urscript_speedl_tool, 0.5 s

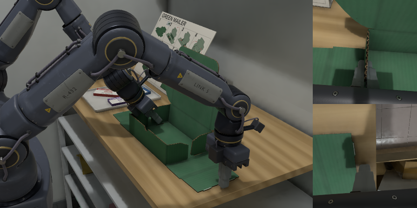R 175 590 813, 0 100 0, 50 0 -87, 0. L 6 587 1163, 54 78 31, 50 0 -87, 2. Base. Camera 1411, 0 42 91, 100 0 0

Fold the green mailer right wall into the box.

speedl(in_tool([-0.001, -0.013, 0.022, 0.00, 0.00, 0.00]), a=5) # right
rq_move(255) # right
speedl(in_tool([0.000, 0.000, 0.000, 0.00, 0.00, 0.00]), a=5) # left
rq_move(255) # left
set_base([0.000, 0.000, 0.000])
